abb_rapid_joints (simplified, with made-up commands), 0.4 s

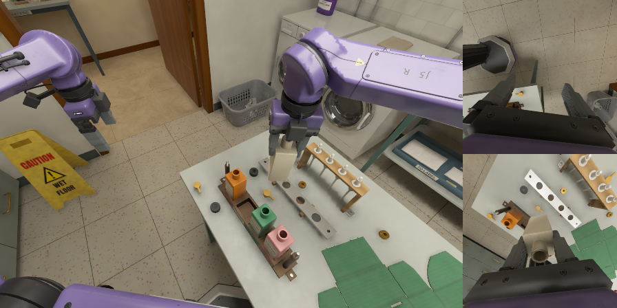R joints 123 32 76 103 84 107 32, 445 -74 286, 0 0 -100, 4 -100 0, 50. L joints 153 69 34 103 -35 -110 -11, 465 401 257, 0 0 -100, 94 33 0, 94. Torso joints 800. Base. Camera 125 10 650, 62 8 -78, 13 -99 0
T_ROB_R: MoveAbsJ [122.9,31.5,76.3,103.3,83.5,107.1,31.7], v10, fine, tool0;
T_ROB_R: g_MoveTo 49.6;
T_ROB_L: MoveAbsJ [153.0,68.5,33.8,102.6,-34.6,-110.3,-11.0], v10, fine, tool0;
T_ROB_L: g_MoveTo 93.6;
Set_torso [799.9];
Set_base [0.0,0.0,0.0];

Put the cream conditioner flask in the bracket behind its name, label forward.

T_ROB_R: MoveAbsJ [117.5,23.1,79.9,106.9,83.3,101.2,10.6], v200, fine, tool0;
T_ROB_R: g_MoveTo 39.5;
T_ROB_L: MoveAbsJ [152.9,68.3,33.8,102.5,-34.4,-110.3,-11.0], v10, fine, tool0;
